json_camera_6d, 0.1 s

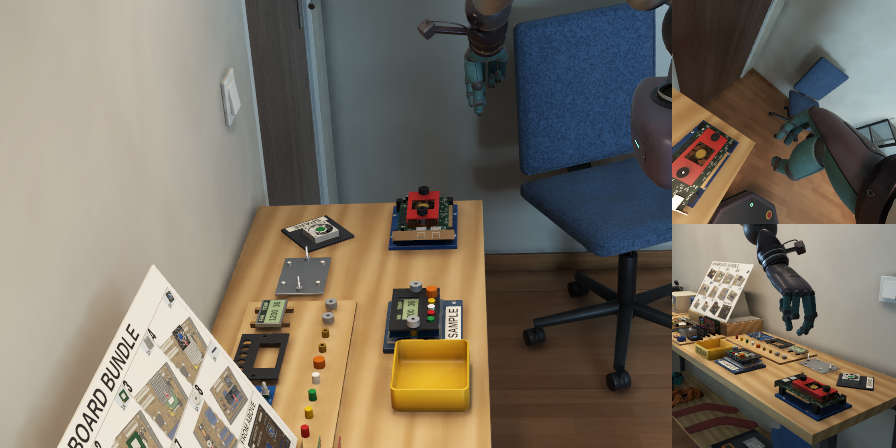R 256 -218 1987, 8 90 43, 5 -44 90, 27, tips 15 26 125, 24 68 125, 6 67 125, -10 40 66, -22 39 60. Base. Camera 1756, -8 -89 -44
{"arm": {"position": [0.256, -0.218, 1.987], "rotation": [-0.996, 0.049, 0.081, 0.051, -0.438, 0.898], "gripper": 0.027, "thumb": [0.015, 0.026, 0.125], "index": [0.024, 0.068, 0.125], "middle": [0.006, 0.067, 0.125], "ring": [-0.010, 0.040, 0.066], "little": [-0.022, 0.039, 0.060]}, "base": [0.000, 0.000, 0.000]}

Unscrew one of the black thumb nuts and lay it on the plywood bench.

{"arm": {"position": [0.216, -0.204, 1.966], "rotation": [-0.846, -0.171, 0.505, 0.527, -0.417, 0.741], "gripper": 0.027, "thumb": [0.015, 0.026, 0.125], "index": [0.024, 0.068, 0.125], "middle": [0.006, 0.067, 0.125], "ring": [-0.010, 0.040, 0.067], "little": [-0.021, 0.039, 0.060]}, "base": [0.000, 0.000, 0.000]}
